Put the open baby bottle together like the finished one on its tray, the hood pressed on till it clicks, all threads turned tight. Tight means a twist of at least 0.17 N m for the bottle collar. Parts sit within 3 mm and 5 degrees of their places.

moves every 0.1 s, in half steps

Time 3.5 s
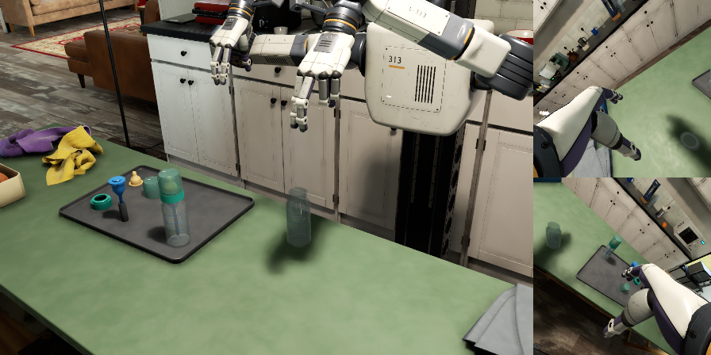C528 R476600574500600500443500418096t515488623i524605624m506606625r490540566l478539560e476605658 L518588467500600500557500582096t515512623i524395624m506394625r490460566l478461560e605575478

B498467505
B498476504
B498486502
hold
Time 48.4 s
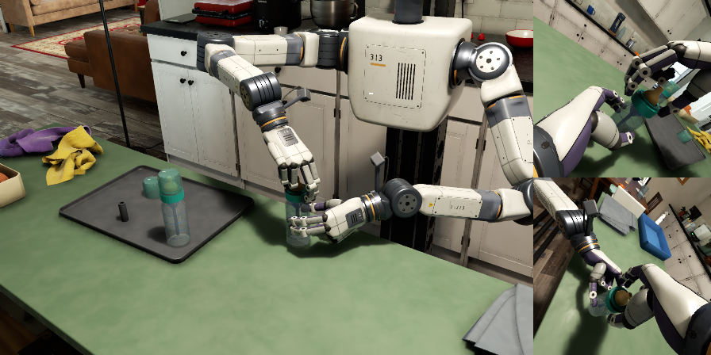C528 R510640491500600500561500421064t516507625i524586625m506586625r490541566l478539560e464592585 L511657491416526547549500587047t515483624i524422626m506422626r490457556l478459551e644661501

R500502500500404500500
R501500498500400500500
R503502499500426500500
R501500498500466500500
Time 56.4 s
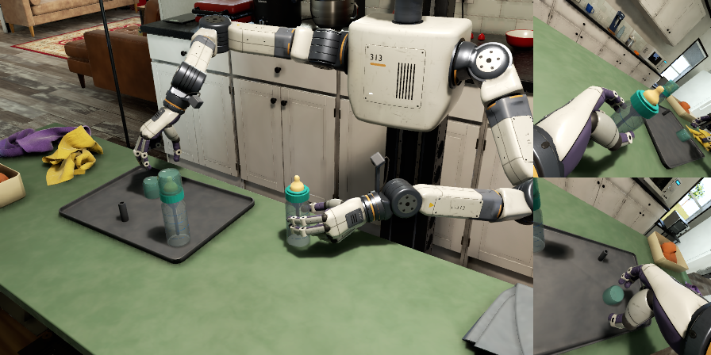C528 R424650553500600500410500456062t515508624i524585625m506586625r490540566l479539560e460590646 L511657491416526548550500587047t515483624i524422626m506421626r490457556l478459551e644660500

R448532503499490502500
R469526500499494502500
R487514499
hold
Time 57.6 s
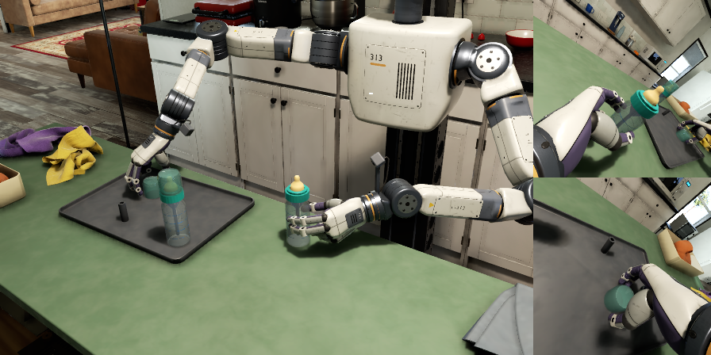C528 R417667552500600501413500451062t515508624i524585625m506586625r490540566l479539560e458594642 L511657491416526548550500587047t515483624i524422626m506421626r490457556l478459551e644660500

R500506500
hold
hold
Rt500506500i500495500m500495500
hold
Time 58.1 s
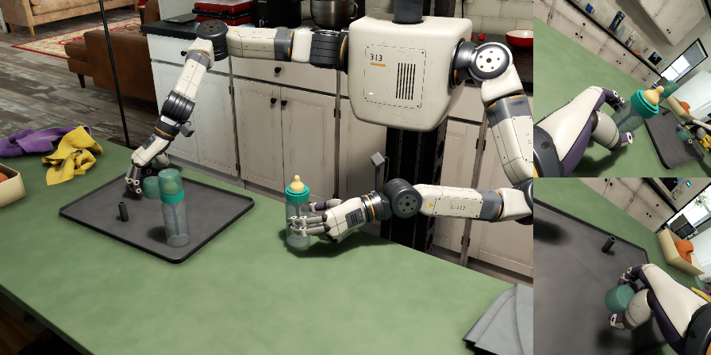C528 R417667552500600500413500451058t515511624i524583625m506584625r490540566l479539560e458594642 L511657491416526548550500587047t515483624i524422626m506421626r490457556l478459551e644660500

Ri500495500m500495500
Rt500504500i500495500m500495500
Rt500504500i500495500m500495500 Lt504468492
Rt500504500i500495500m500495500
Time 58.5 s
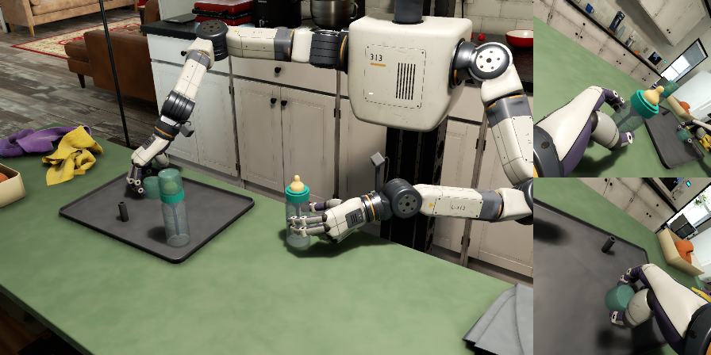C528 R417667552500600500413500451048t515515624i524577625m506578625r490540566l479539560e458594642 L511657491416526548550500587047t516483624i524422626m506422626r490457556l478459551e644660500

Rt500499500i500495500m500495500
Rt500503500i500499500m500499500
Rt501511499i500497499m500497499r500500498l500501498
Rt502519497i499495499m500495498r500500497l501500497
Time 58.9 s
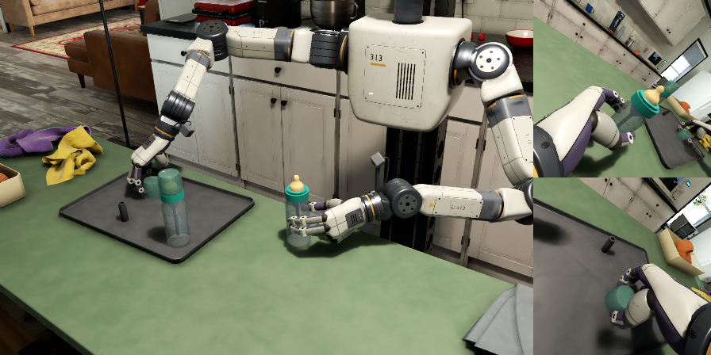C528 R417667552500600500413500451046t515515624i524576625m506577625r490540565l479539559e458594642 L511657491416526548550500587047t517484624i524422626m506422625r490457556l478459551e644660500

R501490498i499493499m500493498l501501497
R505470496500498500500t501517497i499490499m500491498r500500497l501501497
R517454487500494500500m500490498r500500497
R536450475501490498500i499490498l500500498
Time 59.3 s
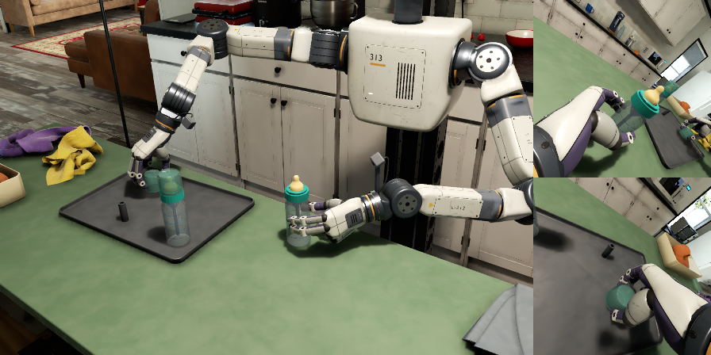C528 R420661551500600500414500449042t515518624i524574625m506575625r490540561l479540555e458593643 L511657491416526548550500587047t517484624i524422626m506422625r490457556l478459551e644660500

R555448464504486498500r500500497l500500498 Lt501467491m499517494
R569446453504484498500
R575448448502484497500t501517497m500493498r500501497l500501498
R579450445502484497500
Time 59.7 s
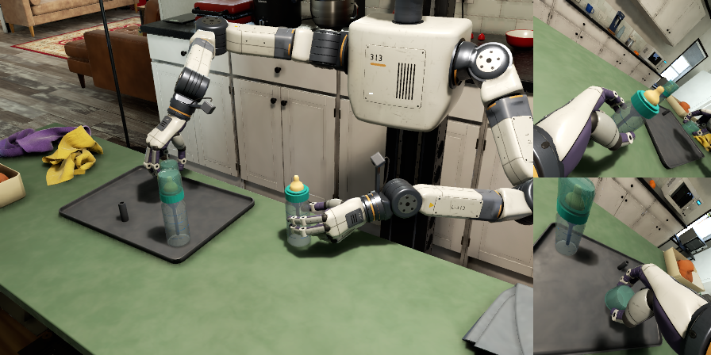C528 R435649541502600502420503439041t515518624i523574625m506574625r491541558l479541553e458590638 L511657491416526548550500587047t516484624i524422625m506423625r490457556l478459551e644660500

R579452445504482498500
R580456446504482498500r499501499l500501498
R581458445502484497500e500466451
R581456445502484497500e503462446
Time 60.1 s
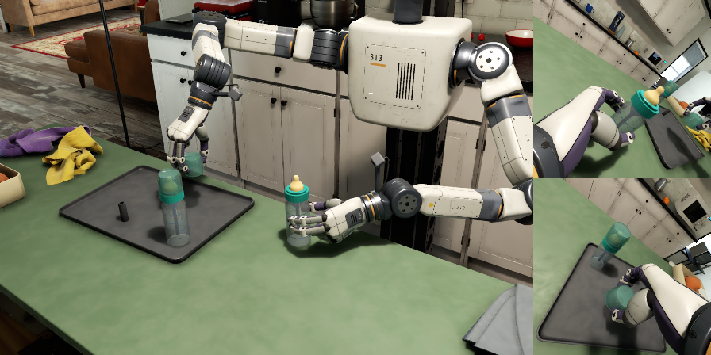C528 R452640529503600505429506430041t515518624i523574625m506574625r490542557l478542551e457584628 L511657491416526548550500587047t516484624i524422625m506423625r490457556l478459551e644660500

R582458443502482497500r500501499e506466438
R582460443502482497500e507470439
R582462443502482497500e511468436
R584464444504484498500e515466434
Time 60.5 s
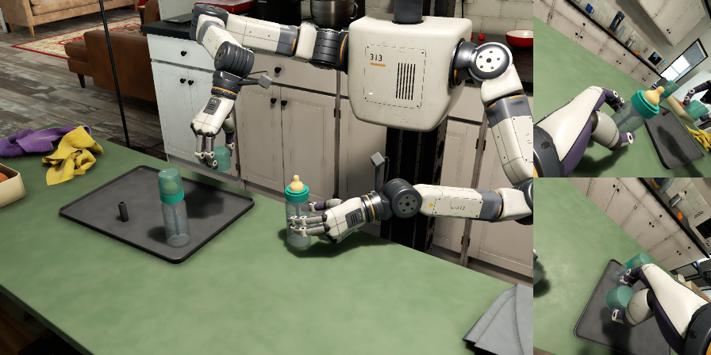C528 R468632518504600507438508422041t515518624i523574625m506574625r490542556l478542551e459577615 L511657491416526548550500587047t516484624i524422625m506423625r490457556l478459551e644660500

R584466444504484498500
R585468442502482497500
R585472442502482497500
R586474440501484498500e532474426
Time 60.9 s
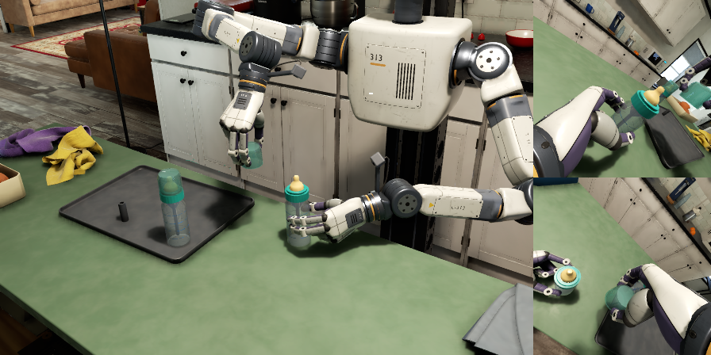C528 R486625506505599510448511415041t515518624i523574625m506574625r490542556l478542551e463571599 L511657491416526548550500587047t516484624i524422625m506423625r490457556l478459551e644660500

R585482442501484498500e536476426
R586488440502482497500e538484427
R577504449502484497500
R561522458501486498500
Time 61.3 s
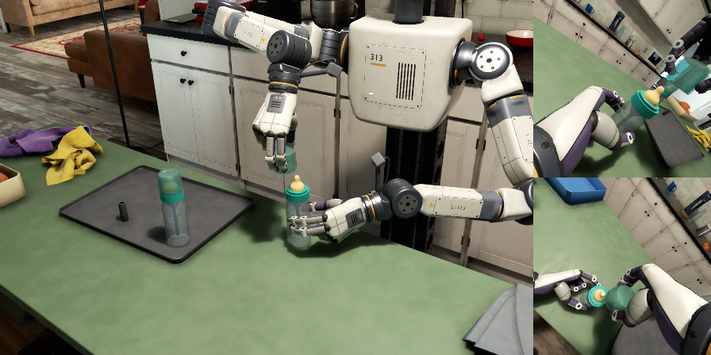C528 R506624493505599513460514409041t515518624i523574625m506574625r490542556l478542551e471568583 L511657491416526548550500587047t516484624i524422625m506423625r490457556l478459551e644660500

R541536471501490498500
R518542486
R504534498
R501516503498498499500
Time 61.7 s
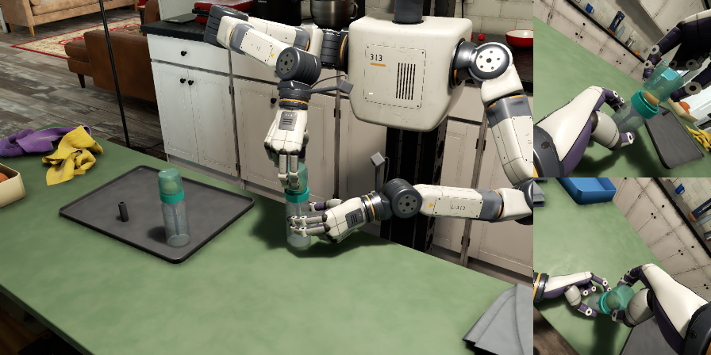C528 R510631490505599513464514408043t515518624i523575625m506575625r490542556l478542551e473571578 L511657491416526548550500587047t516484624i524422625m506423625r490457556l478459551e644660500

hold
R500500500500500500500
hold
R500502500
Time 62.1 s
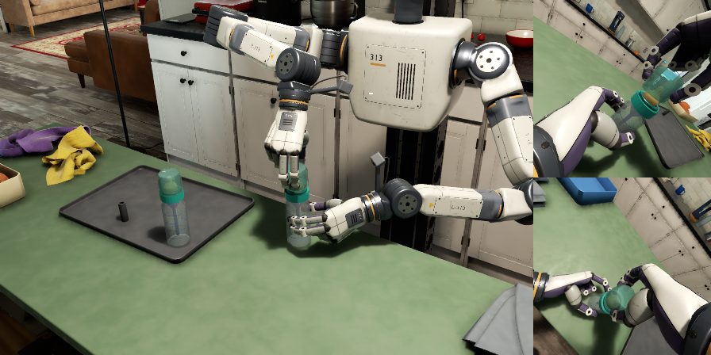C528 R510631490505599513464514408044t515517624i524575625m506576625r490542556l478542551e473572578 L511657491416526548550500587047t516484624i524422625m506423625r490457556l478459551e644660500

R498506503
R498510503t501518497i500491499r500501500
R499510502
R500508500
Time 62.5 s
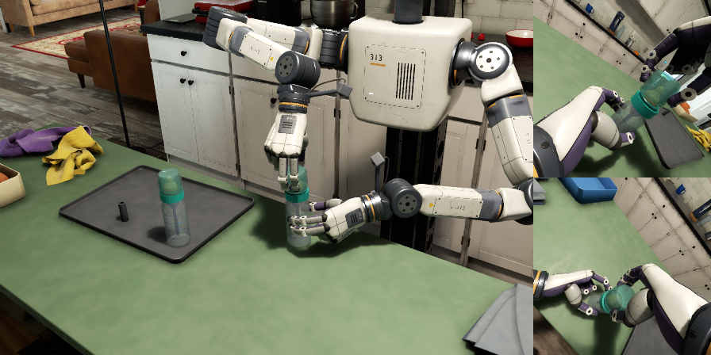C528 R509633490505599513464514408044t515517624i524575625m506576625r490543556l478542551e472573578 L511657491416526548550500587047t516484624i524422625m506423625r490457556l478459551e644660500

R502506501 Lt501467491m500516495
R502504504
R501502506497500501500
R500502507492500502500
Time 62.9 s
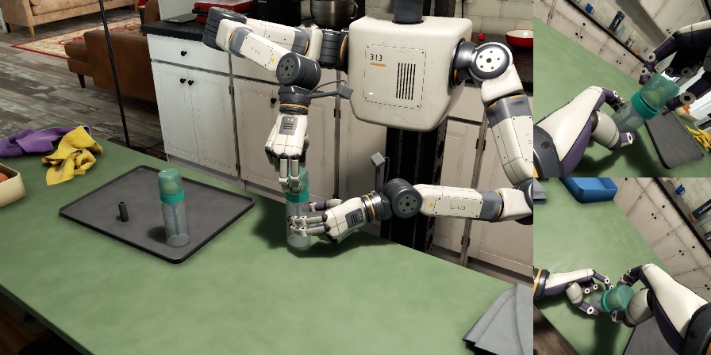C528 R510634491505599512464513408044t515517624i525575625m506576625r490543556l478542551e472573578 L511657491416526548550500587047t515484624i524422625m506422625r490457556l478459551e644660500

R502504508485500505500e495490516
R503506507484500507500
R501506503487500506500
R500506500491500504500
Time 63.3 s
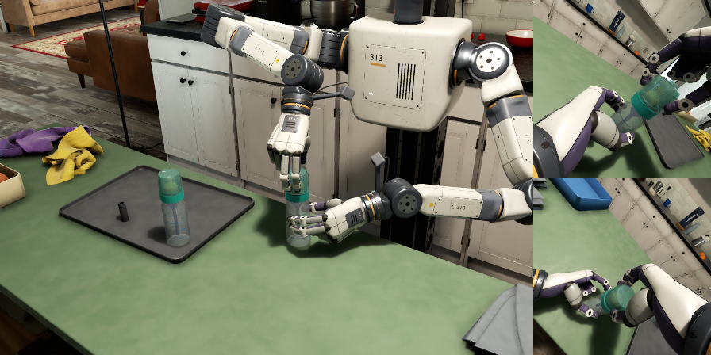C528 R510635492500600501464501407044t515517624i525575625m507576625r490543556l478542551e471572581 L511657491416526548550500587047t515484624i524422625m506422625r490457556l478459551e644660500

hold
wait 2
R498506499t503531492i498485497m499485496l500500501
R498512499t505546482i497477494m499477492r500500501
R498516499t506549479i497475493m499476491
